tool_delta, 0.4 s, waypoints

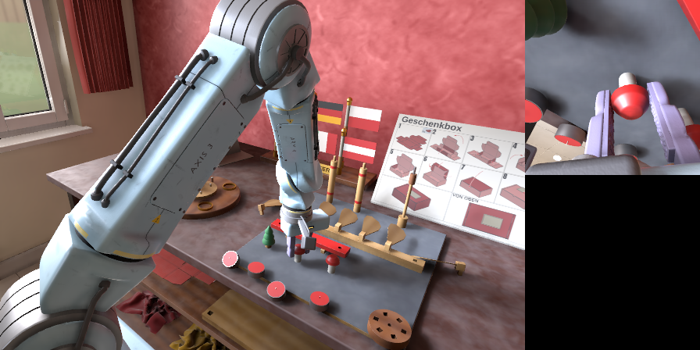R 82 457 603, 0 100 -1, 92 1 39, 29. Base. Camera 500, 1 41 91, 100 -3 0

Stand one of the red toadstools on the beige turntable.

R501500477499501500471 B500501500
